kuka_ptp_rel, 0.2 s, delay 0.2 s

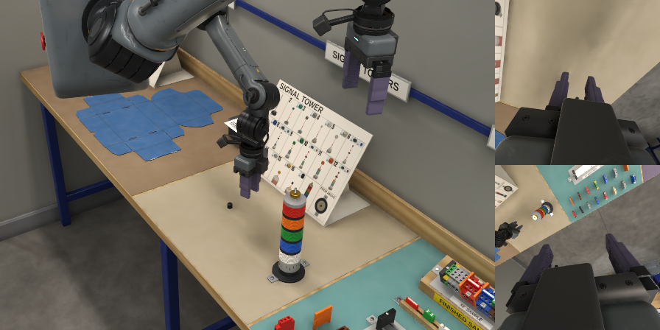R joints -34 136 45 112 -75 34 147, 446 -295 644, 0 0 -100, 0 -100 0, 94. L joints 59 26 -110 83 -53 -24 93, 378 144 135, -1 1 -100, -79 -62 0, 31. Torso joints 734. Base. Camera -47 -1212 1160, 24 80 -55, 96 -27 3

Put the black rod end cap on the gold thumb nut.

R: PTP_REL {A1 0.05, A2 0.01, A3 -0.02, A4 -0.03, A5 -0.06, A6 0.04, A7 -0.07}
L: PTP_REL {A1 -3.16, A2 1.60, A3 -0.57, A4 -4.10, A5 4.57, A6 1.51, A7 0.77}
